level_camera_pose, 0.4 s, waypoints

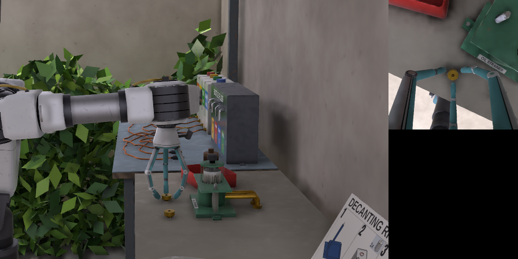R -80 506 1690, 0 100 0, 10 0 -100, 45, tips 0 -29 200, 25 15 200, -25 15 200. Camera 1377, 0 18 98, 100 0 0
R480627672500600500510500400045t500500500i500500500m500500500

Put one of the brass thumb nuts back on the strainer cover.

R480627672500600500510500400040t500504500i497498500m503498500
